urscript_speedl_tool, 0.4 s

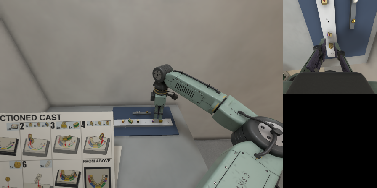R 93 435 463, -1 100 0, 12 0 99, 23. Base. Camera 519, 0 54 84, 100 0 0

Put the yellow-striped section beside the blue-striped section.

speedl(in_tool([-0.052, 0.013, 0.032, -0.01, 0.00, -0.32]), a=5)
rq_move(206)
set_base([0.000, 0.000, 0.000])
